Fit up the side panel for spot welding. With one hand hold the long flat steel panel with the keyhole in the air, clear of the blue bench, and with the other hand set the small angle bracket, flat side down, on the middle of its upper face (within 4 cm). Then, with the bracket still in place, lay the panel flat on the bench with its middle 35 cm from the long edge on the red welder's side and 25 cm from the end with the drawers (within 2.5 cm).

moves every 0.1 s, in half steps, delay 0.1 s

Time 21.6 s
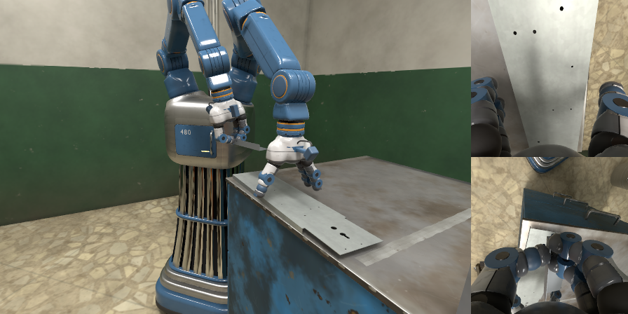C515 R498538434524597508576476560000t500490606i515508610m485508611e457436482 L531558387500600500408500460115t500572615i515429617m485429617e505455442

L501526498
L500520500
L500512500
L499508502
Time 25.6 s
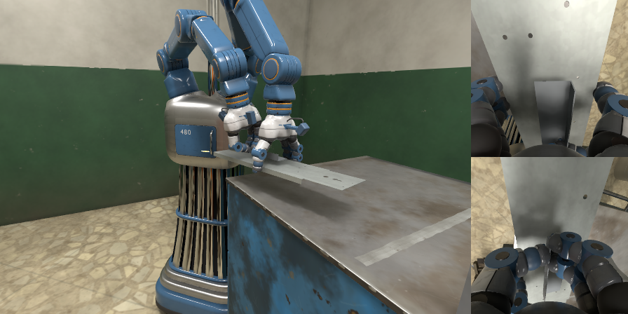C515 R509541420524597508576476560000t500490607i515508610m485508611e464454477 L526546406499600500422500438103t500563616i515437617m485437617e498435451

hold
hold
R499496502
hold
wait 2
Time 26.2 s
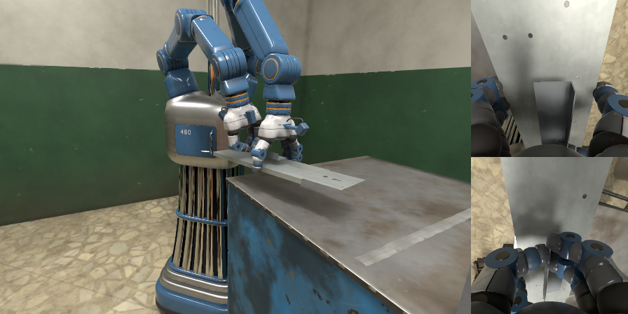C515 R509540420524597508576476560000t500490607i515508610m485508611e464453477 L526546406499600500422500438103t500563616i515437617m485437617e498435451

R505502497
R509502492
R512502487
R515504485
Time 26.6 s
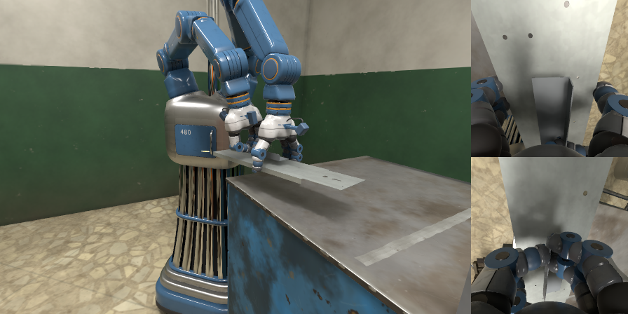C515 R511541419524597508576476560000t500490607i515508610m485508611e465457477 L526546406499600500422500438103t500563616i515437617m485437617e498435451

R512508489
R509510492
R505508497
R502506499
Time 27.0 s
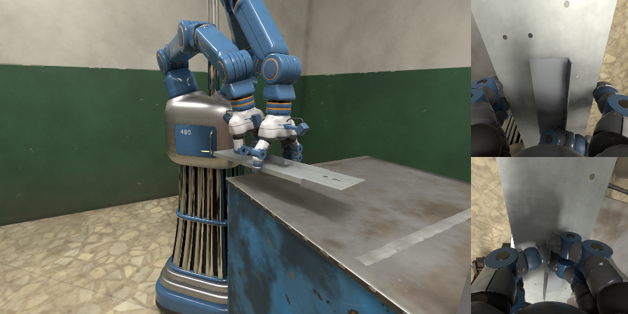C515 R513543417524597508576476560000t500490607i515508610m485508611e466464476 L526546406499600500422500438103t500563616i515437617m485437617e498435451

hold
hold
hold
Rt500505497i501496498m500495497
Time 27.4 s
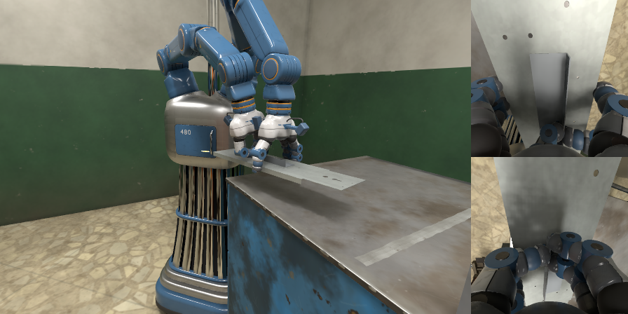C515 R513543416524597508576476560000t500490607i515508610m485508611e466464476 L526546406499600500422500438103t500563616i515437617m485437617e498435451

Rt500500501i500499500m500499500
Rt500499500i500502499m500501500
Rt500499499i500503498m500502499
Rt500498499i500503498m500504498
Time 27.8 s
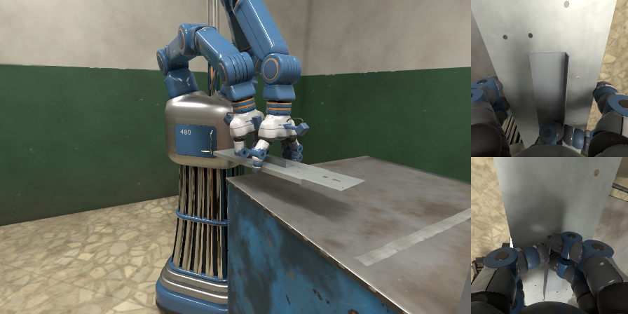C515 R513543416524597508576476560000t500488608i515510610m485510612e466464476 L526546406499600500422500438103t500563616i515437617m485437617e498435451

Rt500497499i500504499m500505499
Rt500494500i500506499m500509499
Ri500505500m500506499
Rt500496501
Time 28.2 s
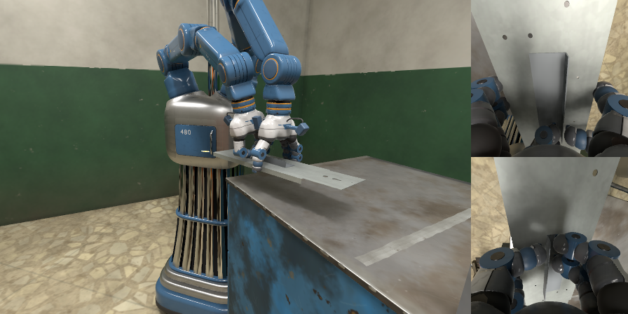C515 R513543416524597508576476560009t500483607i515515608m485516610e466464476 L526546406499600500422500438103t500563616i515437617m485437617e498435451

Rm500501499
R499496502
R499494502
R499488502
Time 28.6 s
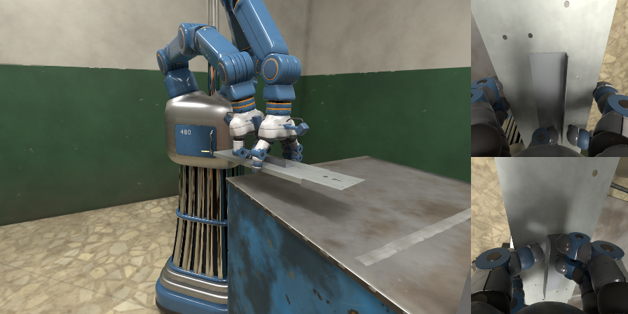C515 R513543416524597508576476560012t500482608i515517609m485517609e466464476 L526546406499600500422500438103t500563616i515437617m485437617e498435451

R499482502
R499476504
R493472510
R483468514498500499500
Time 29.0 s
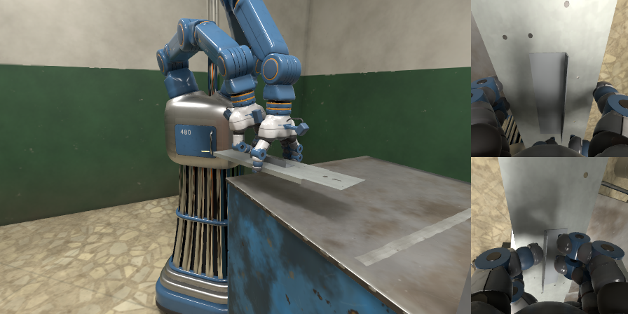C515 R512538417524597508576476560012t500482608i515517609m485517609e465458477 L526546406499600500422500438103t500563616i515437617m485437617e498435451

R470466518491502502500e489418518
R455464518484504504500e486402527
R441464516478504504500e478400533
R435466515474504503500 L508496502498500499500
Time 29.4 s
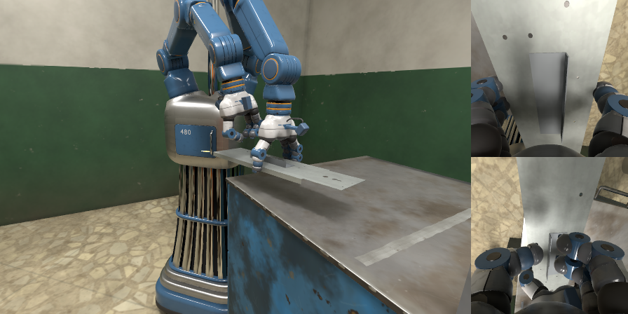C515 R502530421523597496578484561012t500482608i515517609m485517609e461438482 L526546406499600500422500438103t500563616i515437617m485437617e498435451

R433468514474506505500 L518498503
R440470514476506505500 L530498503500502500500
R451476513480506503500 L541498503500504500500
R460482509485504502500 L553500505500504500500
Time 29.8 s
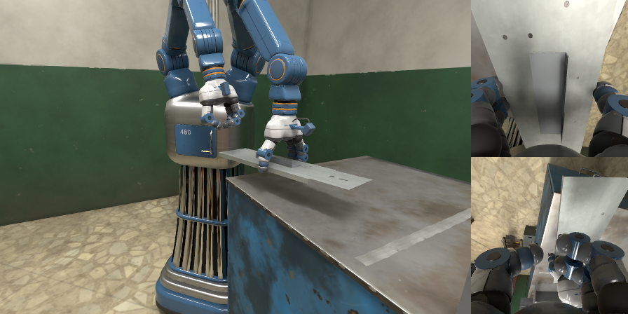C515 R489524424520595477581497559012t500482608i515517609m485517609e455422490 L532546406500600500421500439103t500563616i515437617m485437617e503435450

R471486506489502503500 L563500506500506500500
R484490506493502502500 L575500507500506500500
L585500508500506500500
L591502508500508500500
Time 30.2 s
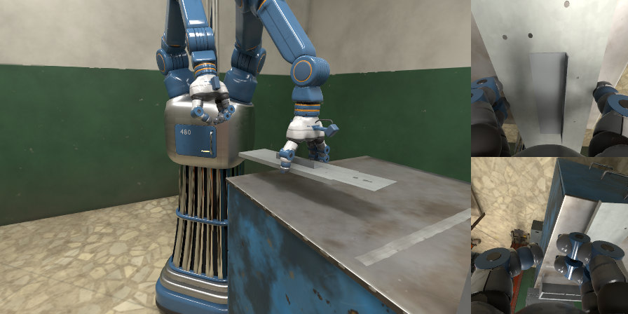C515 R485522425518594471582502557012t500482608i515517609m485517609e454419493 L548547407500600500418500443103t500563616i515437617m485437617e514436448

L596502507500508500500
L596500507500508500500
L597500509500508500500
L597502509500508500500
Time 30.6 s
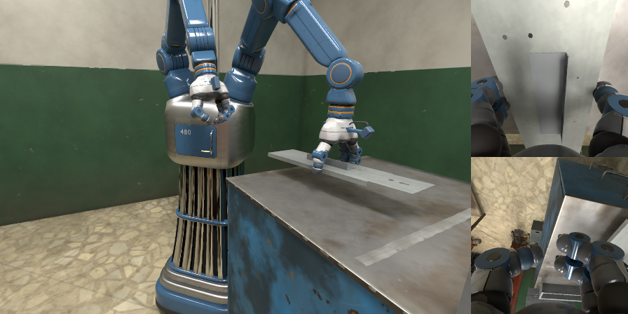C515 R485522425518594471582502557012t500482608i515517609m485517609e454419493 L573548409500600500414500449103t500563616i515437617m485437617e528441448

L595502509498508499500
L591504508498508499500
L587506508500506500500
L571518508500506500500
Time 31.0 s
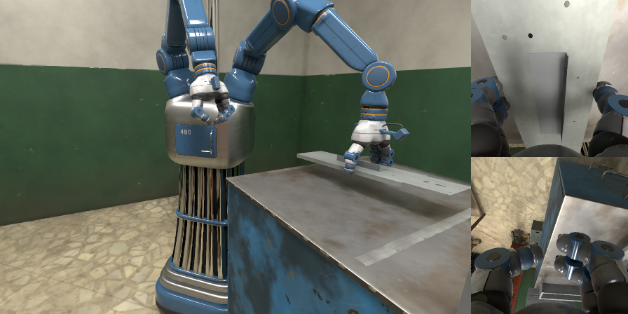C515 R485522425518594471582502557012t500482608i515517609m485517609e454419493 L591550411499600500411499454103t500563616i515437617m485437617e542449449

L546534505
L522542502
L508538500
L500530500
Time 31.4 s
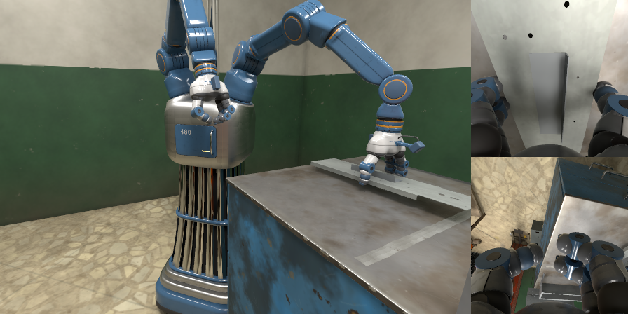C515 R485522425518594471582502557012t500482608i515517609m485517609e454419493 L598559411499600500411499455103t500563616i515437617m485437617e548458449

L500520500
L500510500
L499504502
hold
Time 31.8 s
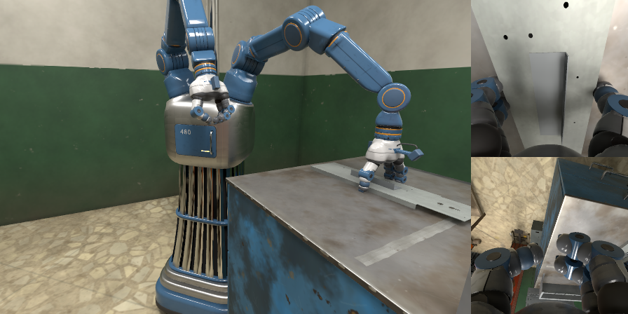C515 R485522425518594471582502557012t500482608i515517609m485517609e454419493 L597561411500600500411500455103t500563616i515437617m485437617e548461449

hold
R500500500
hold
hold
R501500498
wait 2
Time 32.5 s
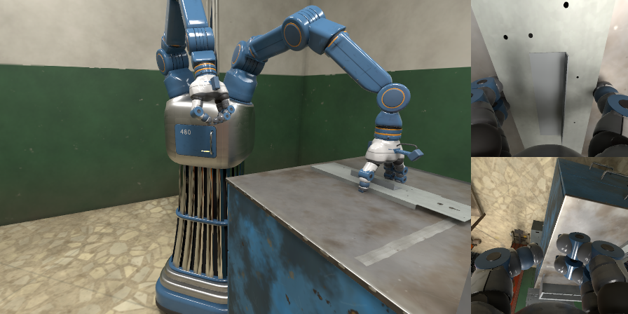C515 R485522424518594471582502557012t500482608i515517609m485517609e454419492 L597561411501600500411501455103t500563616i515437617m485437617e548461449

hold
L499504502499502502500t500489502i500509502m500509502
L499502502t500499500i500501500m500501500
Lt500501500i500499500m500499500
L501498502t500501500i500498500m500498500
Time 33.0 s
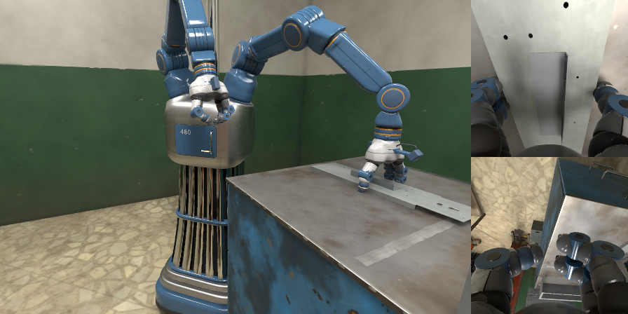C515 R485522424518594471582502557012t500482608i515517609m485517609e454419492 L597561411500600501410501456106t500564616i515436617m484436617e548461449

L499492502t500502500i500498500m500498500
L500484500t500502500i500498500m500498500
L500470500t500507500i500497501m500497501
L499460502t500506500e489470503
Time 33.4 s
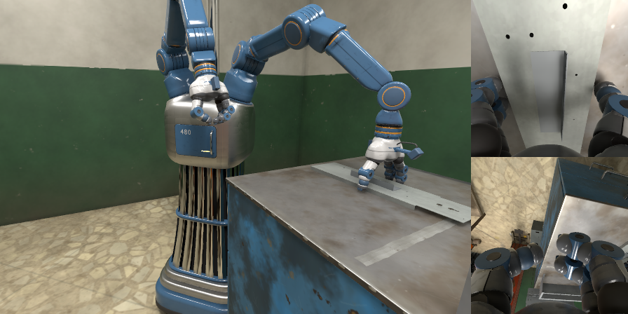C515 R485522424518594471582502557012t500482608i515517609m485517609e454419492 L597558411500600500410500456112t500568616i515433617m484433617e548458449

L497448503496500499500i500498501m500498501e484456504
L493438509493500496500i500498500m500498500
L489430516488500490500
L483432524483500487500
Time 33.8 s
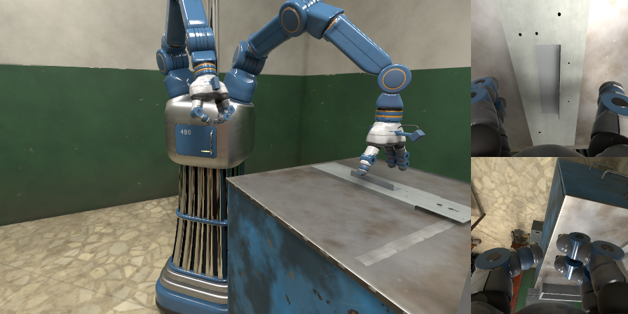C515 R485522424518594471582502557012t500482608i515517609m485517609e454419493 L597546412502600496410500456115t500572615i515430617m484430617e543443452

L480438527481500486500
L482446526481500486500
L484456520485500487500
L487464517488500490500
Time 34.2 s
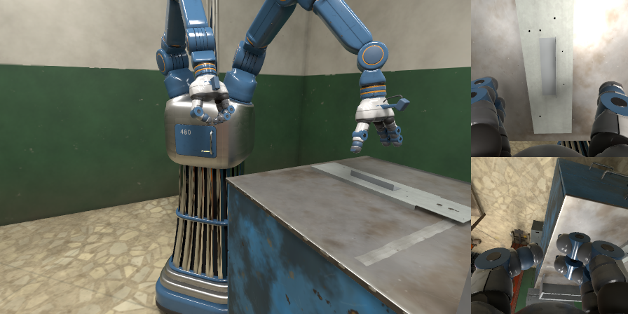C515 R485522424518594471582502557012t500482608i515517609m485517609e454419492 L592533418513597481411503455115t500572615i515430617m484430617e540425461

L490474514491500493500
L493482509493500494500
hold
L499496502
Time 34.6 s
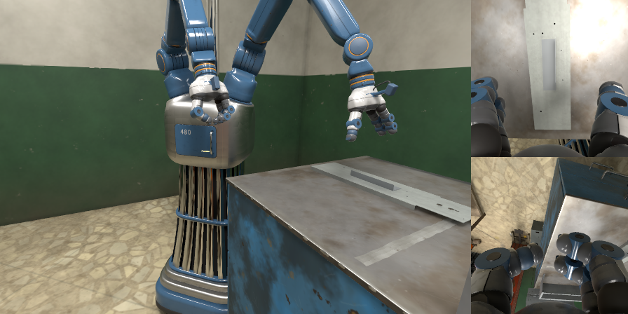C515 R485522424518594471582502557012t500482608i515517609m485517609e454419492 L590528420519595475411506455115t500572615i515430617m484430617e539419466

hold
L500500500
hold
hold
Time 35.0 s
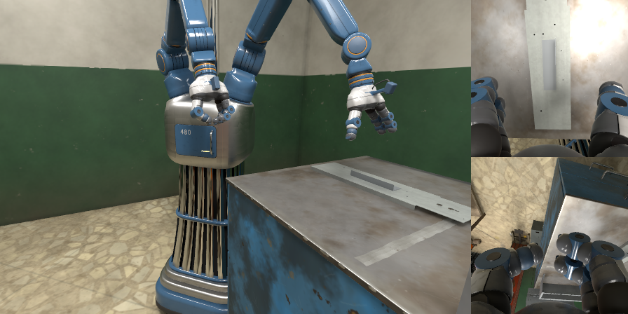C515 R485522424518594471582502557012t500482608i515517609m485517609e454419492 L590528420518595475411506455115t500572615i515430617m484430617e539419466

hold
hold
hold
hold
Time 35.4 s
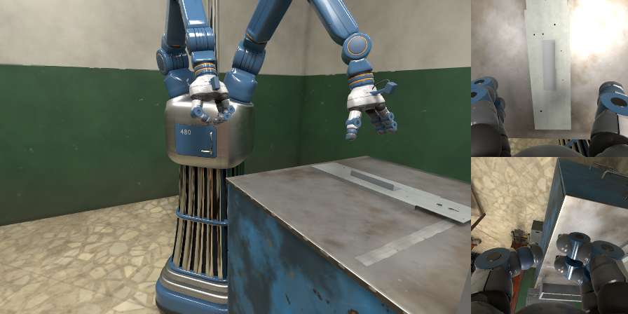C515 R485522424518594471582502557012t500482608i515517609m485517609e454419493 L590528420518595475411506455115t500572615i515430617m484430617e539419466

done
